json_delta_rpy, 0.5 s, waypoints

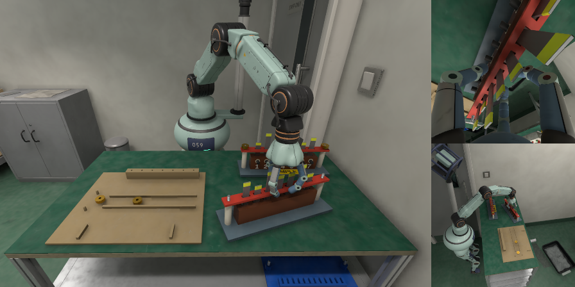R 593 261 111, 8 3 -100, 96 28 9, 48, tips 0 -38 147, 24 16 145, -24 17 146. Base. Camera 1039 66 493, -88 1 -47, 1 100 0

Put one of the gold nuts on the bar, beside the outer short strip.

{"arm": {"position": {"x": 0.1, "y": 0.0, "z": 23.3}, "grip": 0.37, "thumb": {"thumb_x": 0.0, "thumb_y": 3.2, "thumb_z": 0.1}, "index": {"index_x": 5.1, "index_y": 1.6, "index_z": 1.1}, "middle": {"middle_x": -5.3, "middle_y": 0.9, "middle_z": 0.6}}, "base": {"forward": 0.1, "left": 0.0, "turn_left": 0.0}}
